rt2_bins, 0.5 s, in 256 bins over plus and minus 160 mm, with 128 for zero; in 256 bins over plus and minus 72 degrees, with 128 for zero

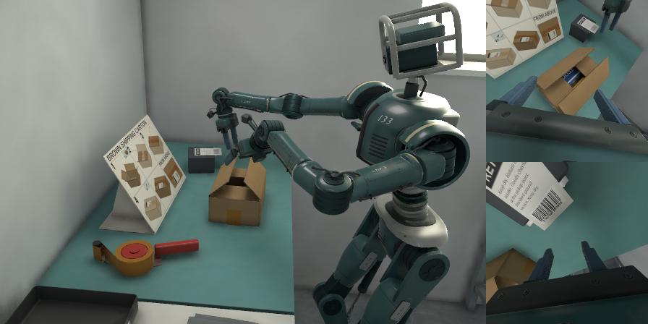R 500 -521 118, -23 13 -96, -51 -86 1, 55. L 501 -97 239, 28 -66 -70, -92 -39 0, 110. Base. Camera 663 1201 816, -11 -90 -41, -99 11 3

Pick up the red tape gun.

0 127 128 128 128 128 128 128 128 128 128 128 128 128 0 153 169 149
